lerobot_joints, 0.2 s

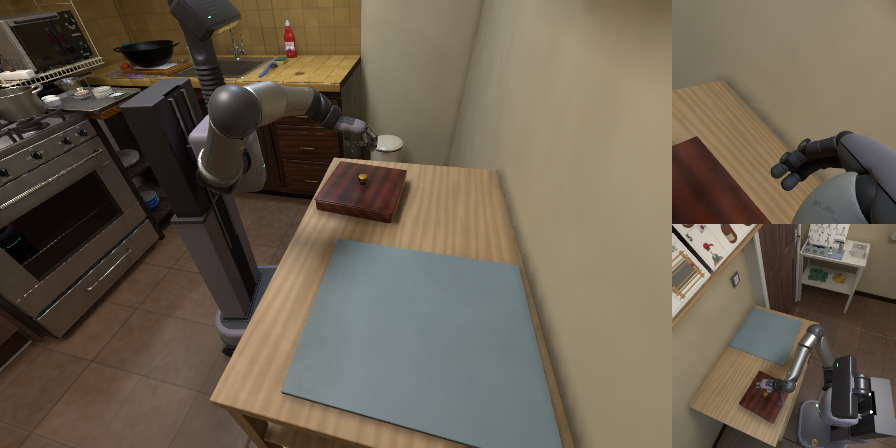R joints 150 34 60 129 -102 -70 107, 448 -26 166, 28 6 -96, 94 -19 27, 42, tips 13 12 104, 20 66 105, 6 67 105, -9 34 55. Torso joints 646. Base. Camera 417 -832 577, -6 75 -66, 100 3 -5
{"j1.pos": 149.9, "j2.pos": 34.1, "j3.pos": 59.5, "j4.pos": 129.2, "j5.pos": -102.3, "j6.pos": -69.7, "j7.pos": 106.9, "grip.pos": 52, "thumb_x.pos": 13.0, "thumb_y.pos": 11.9, "thumb_z.pos": 104.3, "index_x.pos": 20.4, "index_y.pos": 66.3, "index_z.pos": 105.1, "middle_x.pos": 5.7, "middle_y.pos": 66.7, "middle_z.pos": 105.1, "ring_x.pos": -8.7, "ring_y.pos": 34.0, "ring_z.pos": 55.2, "t1.pos": 645.9, "forward.pos": 0.0, "left.pos": 0.0, "turn_left.pos": 0.0}

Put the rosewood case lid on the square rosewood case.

{"done": true}
